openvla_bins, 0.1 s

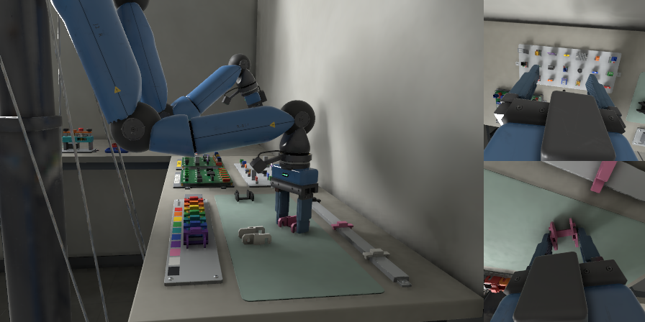R 109 133 790, -2 99 17, 58 15 -80, 53. L 73 -129 1308, 36 87 33, 7 33 -94, 94. Base. Camera 278, 2 -98 -17

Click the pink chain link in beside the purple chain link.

128 128 128 128 128 128 54 128 128 128 128 128 128 255 128 128 128
